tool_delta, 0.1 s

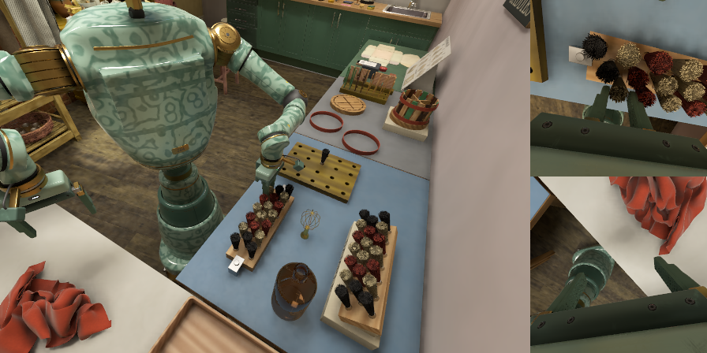R -446 503 315, 1 100 0, -82 0 -58, 110. L 51 608 532, 1 100 0, -48 0 -88, 30. Base. Camera 710, 5 72 69, 100 -6 0

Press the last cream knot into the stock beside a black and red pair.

R500500500 L500499496500500500509 B500500500
